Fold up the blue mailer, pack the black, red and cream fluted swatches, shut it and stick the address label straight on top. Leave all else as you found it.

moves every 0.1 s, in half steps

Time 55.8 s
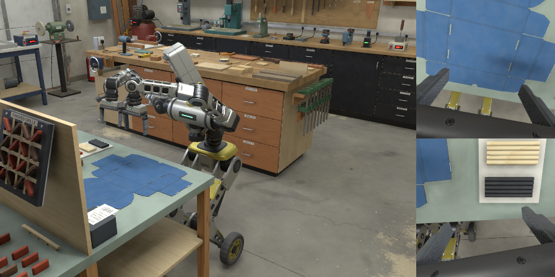C522 R373679742489598485409496542110e388633822 L422660666500600500420500560110e493618670

R472486460480466526500e508496507
R471480459479462529500e509496509
R470476455481458533500e509494509
R469470453481454537500e512492510
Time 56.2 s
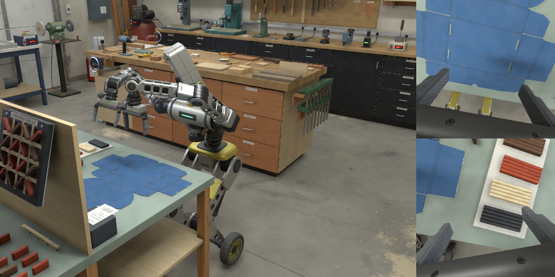C522 R366675733475591466404479516110e390632823 L422660666500600500420500560110e493618670

R469462451480450544500e513494511
R470454452481446550500e512498514
R475446452482444557500e515498515
R479440452483444563500e515498515
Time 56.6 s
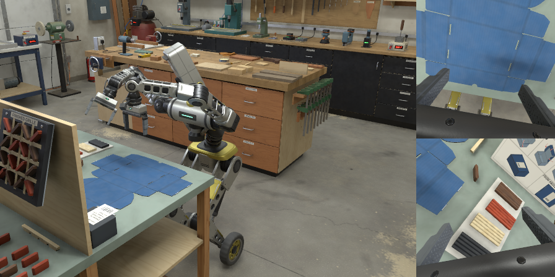C522 R360665723461572442419444484110e392630825 L422660666500600500420500560110e493618670

R487432453486442568500e516496514
R495426455488442576500e517498516
R499420464488444585500e516506518
R499424476489448591500e511520526
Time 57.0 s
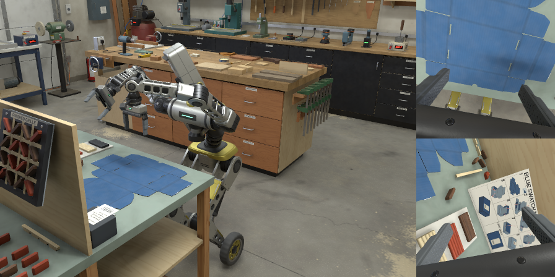C522 R359649715457542420474409467110e396630829 L422660666500600500420500560110e493618670

R497440490489458591500e502542530
R503456496491464586500e496554527
R517466493493466585500e491558521
R533472490494466587500e487558514
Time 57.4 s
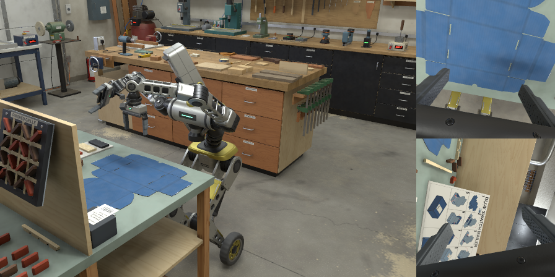C522 R361640713464510407543413474110e396640834 L422660666500600500420500560110e493618670

R552478484493466590500
R569484482493464590500
R588494479492464592500
R600504479491462595500
